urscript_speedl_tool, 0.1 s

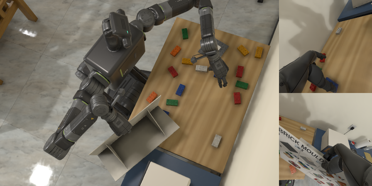R -280 1460 374, -6 99 16, 68 15 -72, 0, tips 14 38 124, 22 50 124, 6 49 124, -10 43 56, -22 41 51. L 158 1692 676, 0 100 0, -51 0 86, 96, tips 15 10 123, 24 -102 126, 6 -106 125, -10 -40 66, -21 -39 60. Base. Camera 1801, -14 93 34, 99 15 0

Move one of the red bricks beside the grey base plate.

speedl(in_tool([0.000, 0.000, 0.000, 0.00, 0.00, 0.00]), a=5) # right
rq_move(255) # right
set_thumb([0.000, 0.000, 0.000]) # right
set_index([0.000, 0.000, 0.000]) # right
set_middle([0.000, 0.000, 0.000]) # right
set_ring([0.000, 0.000, 0.000]) # right
set_little([0.000, 0.000, 0.000]) # right
speedl(in_tool([-0.038, -0.168, 0.071, -0.01, 0.00, -1.28]), a=5) # left
rq_move(55) # left
set_thumb([0.000, -0.046, -0.005]) # left
set_index([0.000, 0.040, 0.001]) # left
set_middle([0.000, 0.037, -0.008]) # left
set_ring([0.000, 0.000, 0.000]) # left
set_little([0.000, 0.000, 0.000]) # left
set_base([0.000, 0.000, 0.00])
